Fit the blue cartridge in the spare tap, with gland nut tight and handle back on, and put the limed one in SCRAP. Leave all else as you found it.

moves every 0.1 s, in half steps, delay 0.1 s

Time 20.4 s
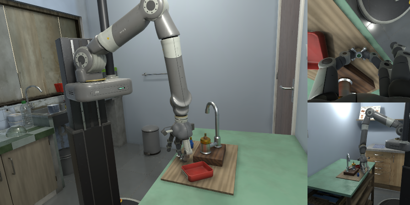C511 R523611462499600504468496594021t500476675i530595677m500520679r470595676e501446455

R526438500497514500500t500481500i500520488m500519500r500517491
R542436498499520502500t500485500i500523486r500520487
R558436495499524502500t500491500i500517488r500515489
R568438496497524500500i500510492m500503500r500513490
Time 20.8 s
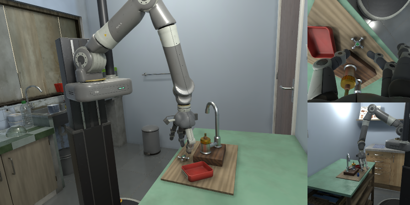C511 R529598462499600503477497597052t500461676i530613666m500536678r470610668e495436456

R568442496497524500500i500505496
R561450498497522500500r500505496
R554458497498518499500i500505496
R544468497498514499500
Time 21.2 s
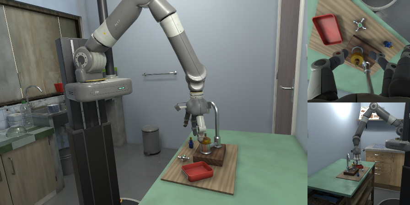C511 R543585461499600501496499600058t500458676i530622659m500539678r470623658e492431459

R532478498498510499500r500501499
R517488498500506500500
Ri500502498
hold
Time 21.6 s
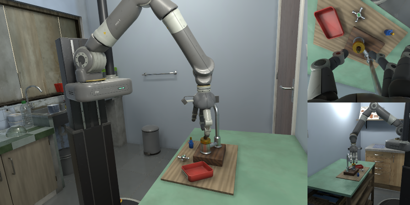C511 R551580460500600500504500600058t500458676i530623659m500539678r470624657e492431461

R500502500
Rt500503500i500502498m500498500
R500508500500506500500t500504500i500501499m500493499r500499501
R500516500500514500500t500502500i500502498m500498500r500501500
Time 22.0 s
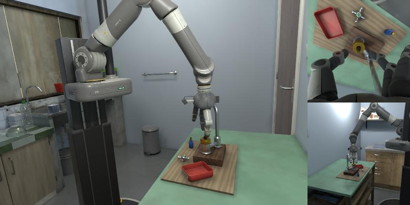C511 R551580460500600500504500600057t500459676i530623659m500539678r470624657e493431460

R500524500498520499500t500506499i500501499m500491498r500498502
R500528500498524499500t500500501i500504496m500502500r500500499
R500528500500524500500t500499501i500504496m500503501
R500528500500520500500r500504496
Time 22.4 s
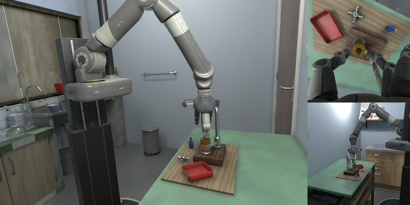C511 R551585460500600500519500598046t500463675i530621660m500532677r470622659e495434462

R500528500500512500500t500499500i500504496r500505496
R500526500
R500516500r500503497
hold
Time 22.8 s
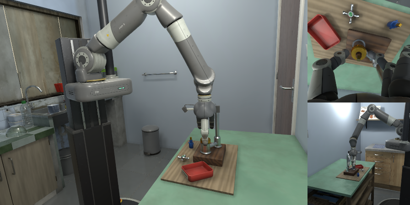C511 R551591460500600500529500596053t500461676i530622660m500537678r470624658e499438463

hold
hold
Rt500505500i500503497m500495500
R498498499500498500500
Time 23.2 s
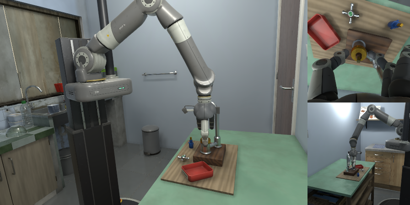C511 R551592460500600500528500596053t500461676i530622660m500537678r470625657e499439463

Rt500505500m500495500
Rt500506500m500495500
R500500500t500506500m500499500
R500502500500498500500t500501499m500498499
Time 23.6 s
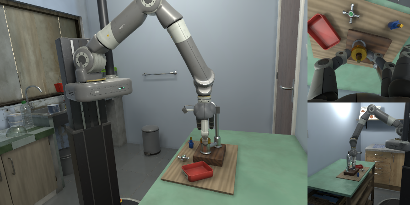C511 R551592460500600500527500596043t500466676i530621661m500532679r470625657e499438463

R500504500t500514496i500502498m500477493r500496503
R500506500500496500500t500527489i500498501m500457481r500493506
R500504500500490500500t500537483i500495504m500446470r500493506
R500502500500482500500t500536484i500494505m500447471r500492506
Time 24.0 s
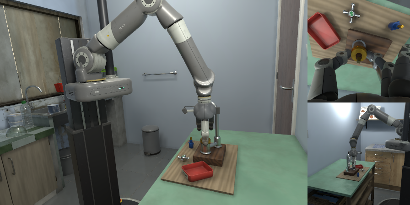C511 R551592460500600500525500597039t500468675i530617664m500530677r470620661e499439462

R500502500500476500500t500536484i500495503m500447471r500492506
R500502500500472500500i500496502r500492506e500502497
R500502500500462500500i500497502r500492505
R500502500500450500500i500492505r500492505
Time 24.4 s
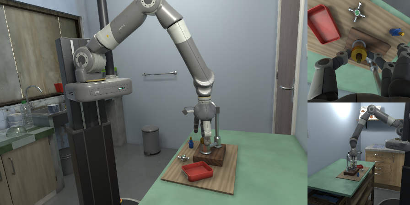C511 R551592460500600500506500600038t500469675i530609669m500530677r470611668e499439461

R500502500500434500500r500492505
R499502502500420500500i500495503r500492505
R499502502500414500500i500497501r500493504
R499502502500412500500
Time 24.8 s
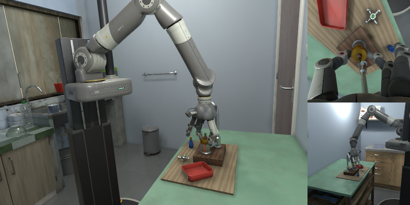C511 R551592460500600500454500589038t500469675i530603673m500530677r470601674e497440455

R499502502500412500500i500498501
R497502500498412499500i500496502
R497502500498414499500
R497502500500418500500e495510478
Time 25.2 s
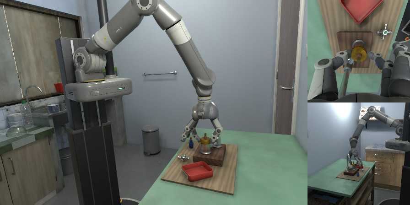C511 R551592460501600500409501541038t500469675i530599675m500530677r470598675e495442448

R498502499500436500500
R498502499500456500500i500498501r500499500
R497502500500466500500e495508481
R497502500500468500500r500498500e493514471
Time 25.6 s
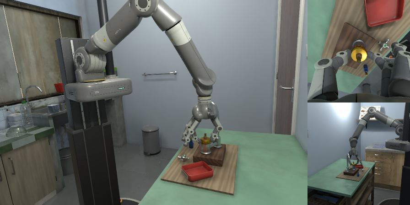C511 R551592460500600500400500497038t500469675i530597676m500530677r470597676e494444444

R497504500500468500500r500498501e482530442
R498502499500478500500e481534441
hold
hold
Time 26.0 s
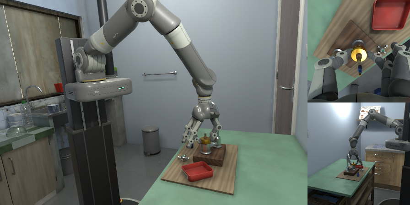C511 R551592460500600500402500479038t500469675i530596676m500530677r470595676e491449434

Rt500532487m500451476
R498500499t500515495m500476492
R498498499t500499500m500500501
R498498499500508500500t500498500m500501500
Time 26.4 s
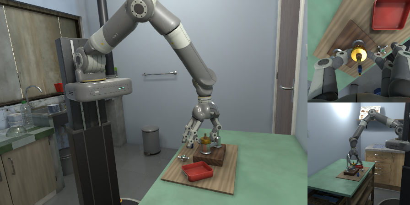C511 R551592460500600500402500479039t500468675i530596676m500531677r470595676e491449434

R498498499501544498500t500498500m500502500
R498500499501580498500t500498500m500503500
R500500500500594500500
R500500500499598502500t500499500
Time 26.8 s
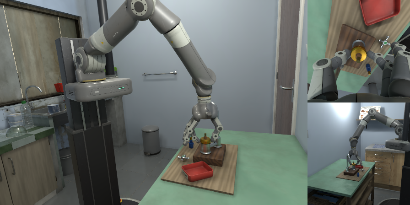C511 R551592460500600500402500521046t500465675i530596676m500534678r470595676e491447435

R500498500500602500500
R500498500500602500500
R499500502500602500500t500499500i500510495r500510495
R502500501500604500500i500516491m500501500r500517491
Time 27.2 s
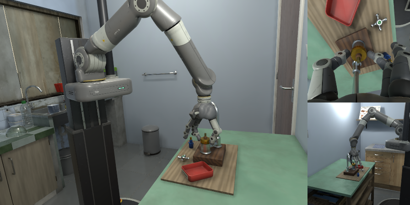C511 R551592460500600500446500584047t500464675i530596676m500535678r470595676e493444441

R500500500499604502500t500498500i500516490r500520488
R498500499499604502500i500514490m500501500r500517488
R500498500500576500500i500513490r500509493
R500498500500532500500t500499501i500510492r500508493
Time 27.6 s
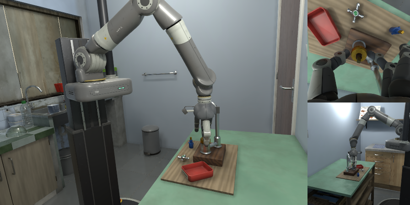C511 R551592460500600500521500598050t500463675i530615664m500535678r470618663e496442449

R498500499500506500500i500507494
Rr500504496
Rt500501500m500499500
Rt500505500m500495500
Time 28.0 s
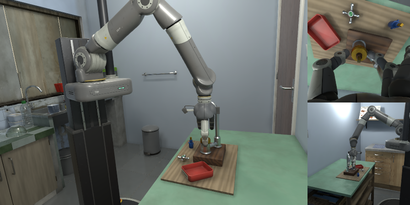C511 R551592460500600500529500596051t500462676i530624657m500535678r470623658e496441451

R499500502r500501499
Rt500501500m500499500
R499498502500498500500t500509497i500497503m500486496r500497503
R500498500500470500500t500518495i500493506m500473491r500495505
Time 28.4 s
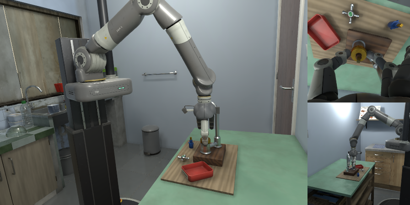C511 R551592460500600500528500596044t500465676i530624657m500532678r470624657e496441451

R500500500500426500500t500523492i500493506m500466486r500493506
R498498499500400500500t500521493i500492506m500469488r500492506
R500498500500394500500i500492506m500470489r500492506
R500498500500396500500t500519495i500492506m500473491r500492506
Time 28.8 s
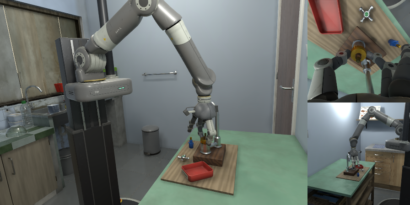C511 R550592460500600500470500595039t500467675i530616664m500529677r470616664e495442446

R500498500500398500500t500518495i500492505m500474492r500492505
R500498500501398498500t500516496i500492505m500476493r500492505
R500500500501398498500t500515496i500492505m500477493r500492505e486518463
R499500502500400500500t500513497i500492505m500480494r500492505e481534444
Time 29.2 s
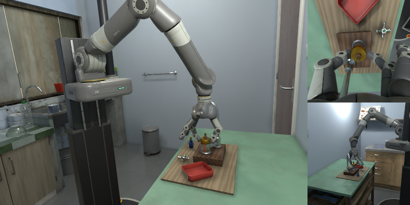C511 R551592460500600500411500545039t500467675i530606671m500530678r470606670e492446438

R499500502500400500500t500512497i500493503m500483495r500493504e472550426
R500500500500416500500t500511498i500496502m500485496e473554432
R500498500500456500500t500510497i500497501m500486496
Ri500496501m500487496r500498501
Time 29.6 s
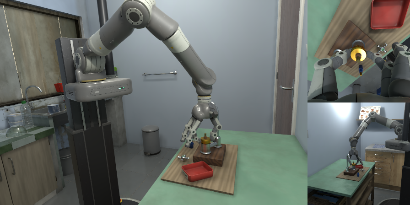C511 R551592460500600500402500479040t500466676i530598675m500530678r470599675e487455425

R500500503t500509498i500497501m500488497
Ri500498501
Rt500505499m500492498
Rt500501500i500501500m500498500r500501500
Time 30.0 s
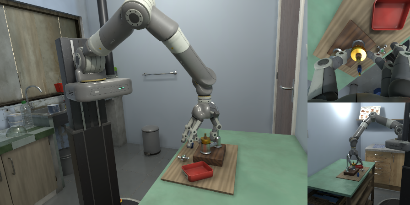C511 R551592460500600500402500478040t500467676i530595676m500530678r470598676e487456424

R499500502500518500500t500499500m500501500e502490510
R499500502500558500500t500497500m500502500e516464541
R497500500500590500500t500497500m500503500e528444574
R500498500500600500500e525448574
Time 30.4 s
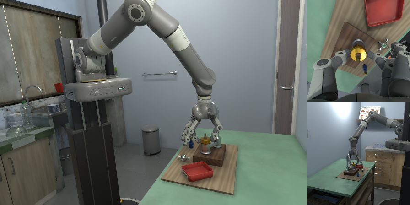C511 R550592460500600500400500508046t500464676i530596676m500533678r470599675e489453428

R501498498500602500500
R500500497500602500500
R498500499500602500500i500508496m500501500r500507496
R499500502500602500500i500516491r500516490
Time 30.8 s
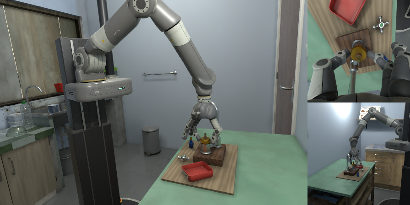C511 R551592460500600500436500577048t500463676i530596676m500534678r470599675e493445440

R500498500500604500500i500517490r500517489
R500500500499606502500i500516489r500511492
R500500500499598502500i500513490r500507494
R500498500500560500500t500499500i500510492r500507494
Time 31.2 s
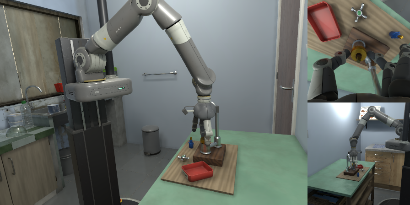C511 R551592460500600500512500599049t500463676i530616664m500535678r470616665e495442448

Rr500508493
R498500499500502500500
Ri500501499
hold
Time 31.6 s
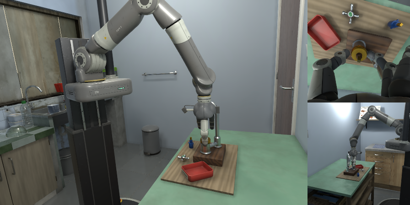C511 R551592460500600500530500595049t500462676i530624657m500535678r470624658e496441451

R500500500500498500500t500504500m500496500
Rt500505499i500499500m500493498r500500501
Rt500516496i500496504m500476493r500495505
R499500502500498500500t500504499i500501500m500494499r500499500
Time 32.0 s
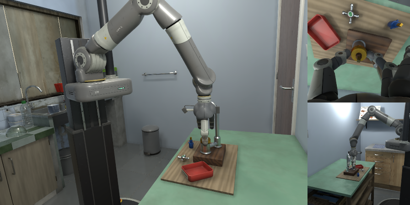C511 R551592460500600500529500596043t500465676i530623658m500532678r470625657e496441451

R499500502500490500500t500514497i500496503m500479494r500498502
R500498500500452500500t500523492i500494505m500466486r500496503
R500500500500414500500t500524492i500491507m500465486r500494505
R498498499500398500500t500523493i500494504m500468488r500492506
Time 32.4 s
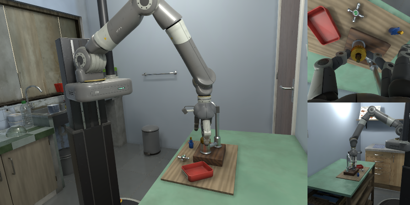C511 R551592460500600500503500600039t500467675i530616665m500529677r470617663e495441449

R498498499500394500500t500520494i500496503m500472490r500494504
R500498500500394500500t500518495i500499501m500473491
R500498500500398500500t500516496m500476493r500495503
R500498500498400499500t500515496m500478493r500494504
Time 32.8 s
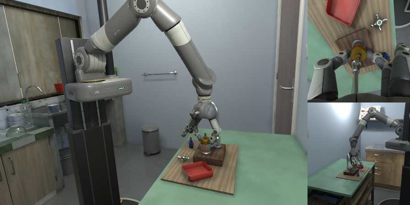C511 R551592460500600500429500571039t500467675i530609670m500530677r470609669e493445441

R499498502498398499500t500514496i500499500m500479494r500493504e487520462
R499500502500398500500m500480494e476540434
R499500502501400498500t500512497i500499501m500482495e470558422
R500498500501430498500i500495503r500497501e476544444
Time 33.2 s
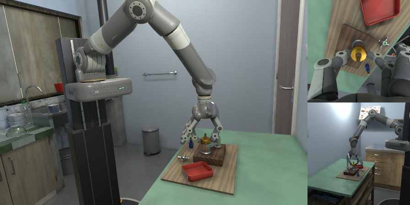C511 R551592460500600500400500499040t500467676i530607670m500530677r470602673e490451431

R500498500500474500500m500483495r500497502
Ri500498501r500496502
Rt500511497i500498501m500484495
Rt500510497m500485496r500499500
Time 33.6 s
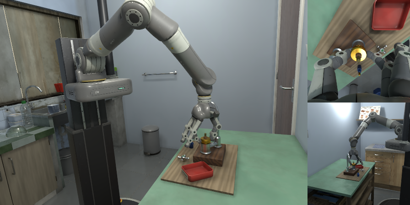C511 R551592460500600500402500478040t500467676i530603673m500530678r470598675e487456424

Rt500505499i500499500m500493499r500501499
Rt500499500i500501500m500501500r500502499
R499500502500532500500t500498500m500501500e509480520
R499502502500574500500t500497500m500502500e523452557
R499500502500596500500i500499500m500502500e528442579
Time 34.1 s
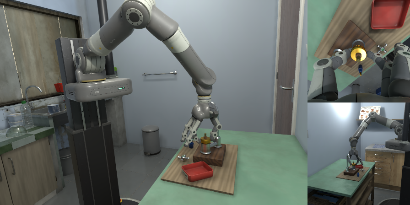C511 R551592460500600500401500488044t500465676i530604673m500532678r470599675e488454426

R500498500500602500500i500499500
R500498497500602500500t500499500e513476541
R500498497500602500500i500509494m500502500r500509495
R500498500500602500500i500509494r500510494
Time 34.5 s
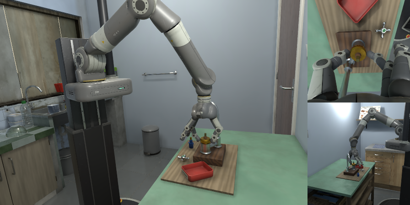C511 R550592460500600500421500561047t500463676i530603673m500534678r470599674e493445439

R500500500500604500500i500513491r500516490
R498500499500606500500i500512491r500515490
R500500500499606502500i500511492r500512491
R500500500499584502500i500507494r500506494
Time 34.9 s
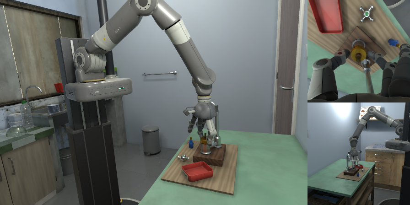C511 R551592460500600500490500600049t500463676i530616664m500535678r470617664e495442447

R500500500500542500500i500505496r500505496
Rr500505496
hold
Rr500503497
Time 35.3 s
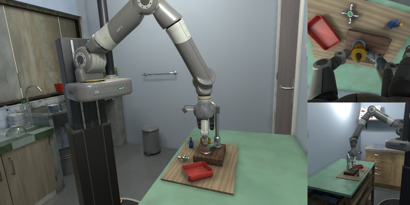C511 R551592460500600500529500596049t500463676i530625657m500535678r470621660e496441451

Rt500501500m500499500
R500498500500498500500t500509498i500498501m500487497r500498502
Rt500502500i500500499m500497500r500501500
Rt500508498i500499500m500489497r500499501
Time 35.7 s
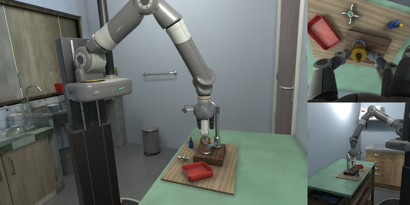C511 R551592460500600500528500596045t500464676i530624658m500532678r470624657e496441451

R500500500500478500500t500518495i500495504m500472490r500496503
R500500500500434500500t500528490m500458481r500492506
R498498499500404500500t500526491i500492506m500462484r500491507
R498498499500394500500t500525492i500492506m500464486r500494504
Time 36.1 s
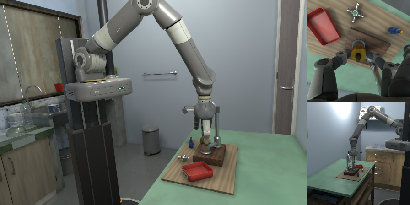C511 R551592460500600500505500600039t500467675i530619661m500529677r470617664e495442448

R500498500500394500500t500522493i500492505m500468488r500497502
R500498500500398500500t500520494i500492505m500470489
R500498500500400500500t500518495i500492505m500473491r500502499
R500498500500398500500t500517495i500493504m500474491
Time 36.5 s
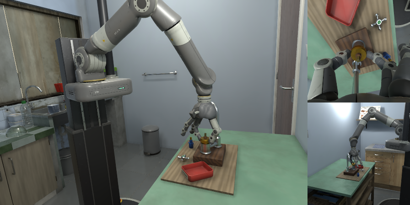C511 R551591460500600500431500572039t500467675i530610667m500530677r470606672e493445441

R499500502501398498500t500516496i500493504m500475492e481530447
R499500502501400498500i500494504m500476492e470550422
R500498500500410500500i500495503m500477493e471558425
R500498500500448500500t500515496i500494503
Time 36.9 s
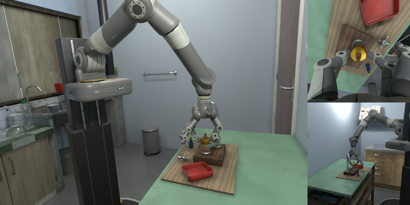C511 R551591460500600500400500501040t500467675i530602672m500530677r470608670e489451429

R502500501500484500500i500494503m500478493
Rt500514496m500479493
Rt500513497m500480494
Rt500509498m500486496
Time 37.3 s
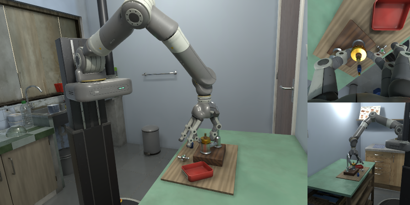C511 R551591460500600500403500477040t500467675i530595676m500530677r470608670e487456424

Rt500503499i500501500m500496499
R499500502501512498500t500499500i500501499m500501500
R499500502500550500500t500498500m500502500e512470533
R497500500500586500500t500497500m500502500e528444571
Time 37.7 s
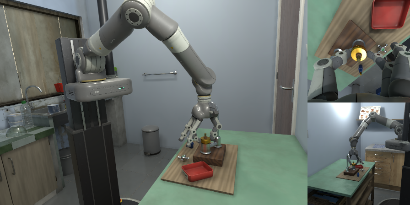C511 R551591460500600500401500487043t500466676i530595676m500532678r470608670e487456424

R500498500500600500500t500498500e527444578
R501498498500602500500
R500498497500600500500i500502499m500501500r500501499
R498500499500600500500i500513494m500501500r500508494
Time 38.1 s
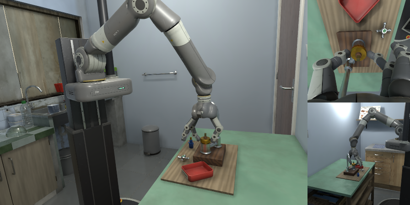C511 R551591460501600500420500559047t500463676i530595675m500534678r470608670e492445438

R499500502500604500500t500499500i500515492m500501500r500509493
R500500500500606500500i500519488m500501500r500511492
R498500499502606501500i500515490r500509493
R498498499500602500500i500511492r500507494
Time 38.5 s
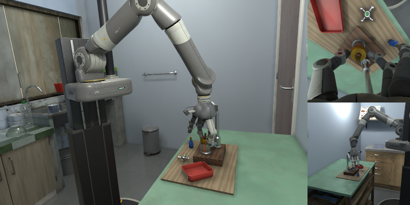C511 R551591460501600500488500599049t500463676i530614665m500535678r470619662e494442445

R500498500499568502500i500507494
R500500503500526500500i500504496r500502498
R498502499500504500500i500503497r500504496
hold
